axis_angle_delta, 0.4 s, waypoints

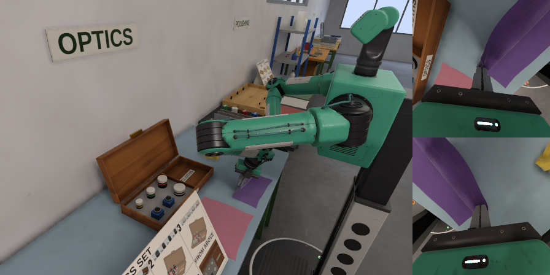R 385 -71 83, 27 1 -96, 84 -49 23, 1. L 400 120 83, 26 0 -97, -90 -36 -24, 2. Base. Camera 155 1039 829, 38 -79 -48, -88 -46 6

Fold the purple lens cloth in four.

right position: -0.2 0.0 -0.2; rotation: -0.05 -1.00 -0.02 0.9; gripper: 0.0
left position: -0.3 0.0 -0.2; rotation: 0.29 -0.96 -0.03 0.9; gripper: 0.0
base: 0.0 0.0 0.0
